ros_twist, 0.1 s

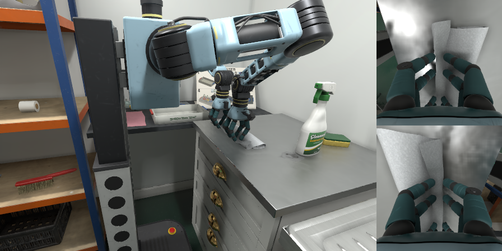R 380 -35 922, 0 0 -100, -100 -4 0, 13, tips 19 -15 131, 19 15 131, -19 15 131, -19 -14 131. L 375 104 923, 0 0 -100, 100 5 0, 14, tips 18 15 131, 19 -15 131, -19 -15 131, -19 15 131. Base. Camera -34 -646 1254, 29 88 -38, 95 -30 3

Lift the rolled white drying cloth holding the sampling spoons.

right_twist: {linear: {x: -0.073, y: -0.041, z: 0.160}, angular: {x: 0.00, y: 0.00, z: 0.00}}
right_gripper: {position: 0.028}
right_thumb: {thumb_x: 0.000, thumb_y: -0.054, thumb_z: 0.001}
right_index: {index_x: 0.000, index_y: 0.051, index_z: -0.002}
right_middle: {middle_x: 0.000, middle_y: 0.050, middle_z: -0.002}
right_ring: {ring_x: 0.000, ring_y: -0.047, ring_z: -0.003}
left_twist: {linear: {x: 0.050, y: -0.054, z: 0.149}, angular: {x: 0.05, y: -0.01, z: 0.00}}
left_gripper: {position: 0.030}
left_thumb: {thumb_x: 0.000, thumb_y: 0.051, thumb_z: 0.000}
left_index: {index_x: 0.000, index_y: -0.050, index_z: 0.000}
left_middle: {middle_x: 0.000, middle_y: -0.049, middle_z: 0.000}
left_ring: {ring_x: 0.000, ring_y: 0.049, ring_z: 0.000}
cmd_vel: {linear: {x: 0.000, y: 0.000}, angular: {z: 0.00}}
